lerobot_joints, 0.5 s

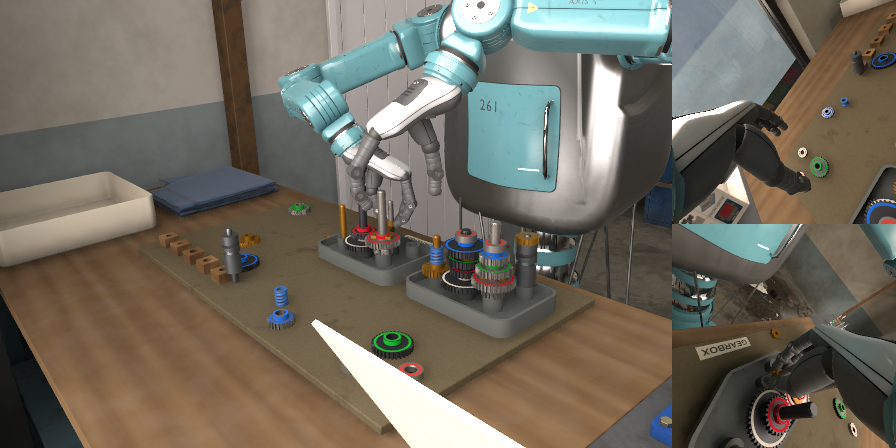R joints 76 34 -78 103 102 -67 -55, 403 -45 887, 1 5 -100, -43 90 4, 10, tips 15 34 125, 24 56 126, 7 60 125. L joints 103 43 -87 104 69 -67 45, 567 150 1013, -1 0 -100, -94 34 1, 79, tips 15 1 124, 24 -94 125, 6 -94 125. Torso joints 271. Base. Camera 1048 652 1227, -57 -75 -34, -78 62 -6
{"right_j1.pos": 76.4, "right_j2.pos": 34.1, "right_j3.pos": -78.2, "right_j4.pos": 102.9, "right_j5.pos": 102.0, "right_j6.pos": -67.0, "right_j7.pos": -55.4, "right_grip.pos": 10, "right_thumb_x.pos": 15.0, "right_thumb_y.pos": 33.8, "right_thumb_z.pos": 124.7, "right_index_x.pos": 24.3, "right_index_y.pos": 56.3, "right_index_z.pos": 125.5, "right_middle_x.pos": 7.0, "right_middle_y.pos": 60.3, "right_middle_z.pos": 125.4, "left_j1.pos": 102.6, "left_j2.pos": 43.5, "left_j3.pos": -87.4, "left_j4.pos": 103.9, "left_j5.pos": 68.8, "left_j6.pos": -66.9, "left_j7.pos": 45.3, "left_grip.pos": 83, "left_thumb_x.pos": 14.9, "left_thumb_y.pos": 0.5, "left_thumb_z.pos": 124.5, "left_index_x.pos": 24.2, "left_index_y.pos": -93.6, "left_index_z.pos": 125.1, "left_middle_x.pos": 6.5, "left_middle_y.pos": -94.2, "left_middle_z.pos": 125.4, "t1.pos": 271.5, "forward.pos": 0.0, "left.pos": 0.0, "turn_left.pos": 0.0}

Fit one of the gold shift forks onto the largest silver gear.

{"right_j1.pos": 76.4, "right_j2.pos": 34.1, "right_j3.pos": -78.2, "right_j4.pos": 102.9, "right_j5.pos": 102.0, "right_j6.pos": -67.0, "right_j7.pos": -55.5, "right_grip.pos": 30, "right_thumb_x.pos": 15.0, "right_thumb_y.pos": 25.7, "right_thumb_z.pos": 124.6, "right_index_x.pos": 23.8, "right_index_y.pos": 68.2, "right_index_z.pos": 125.5, "right_middle_x.pos": 7.0, "right_middle_y.pos": 69.2, "right_middle_z.pos": 125.5, "left_j1.pos": 102.6, "left_j2.pos": 43.5, "left_j3.pos": -87.4, "left_j4.pos": 103.9, "left_j5.pos": 68.8, "left_j6.pos": -66.9, "left_j7.pos": 45.3, "left_grip.pos": 83, "left_thumb_x.pos": 14.8, "left_thumb_y.pos": 0.4, "left_thumb_z.pos": 124.5, "left_index_x.pos": 24.1, "left_index_y.pos": -94.0, "left_index_z.pos": 126.0, "left_middle_x.pos": 6.4, "left_middle_y.pos": -94.4, "left_middle_z.pos": 125.4, "t1.pos": 271.5, "forward.pos": 0.1, "left.pos": 0.0, "turn_left.pos": 0.0}
